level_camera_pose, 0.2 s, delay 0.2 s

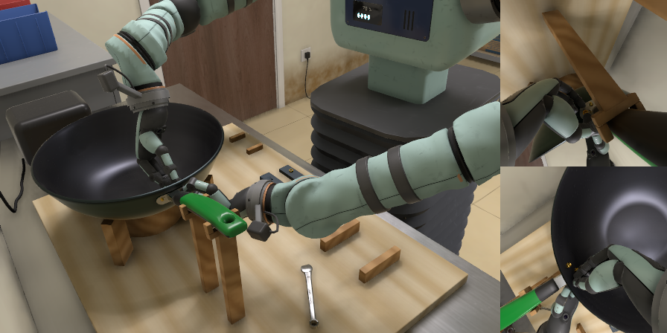R -143 380 543, 57 46 -68, -48 86 18, 0, tips 13 35 104, 18 45 105, 3 43 103. L -133 392 531, -86 -44 26, 36 -88 -30, 6, tips 14 -26 90, 15 -53 91, 6 -36 62. Base. Camera 1397, -4 56 83, 100 7 0
R464595386557546432452586518000t500500500i500500500m500500500 L467598383414456526536412470006t500500500i500500500m500500500 B500500500

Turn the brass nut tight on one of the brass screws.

R465595385557546432452586518000t500499500i500499500m501501501 L467598383414456526536412470000t500496500i500505500
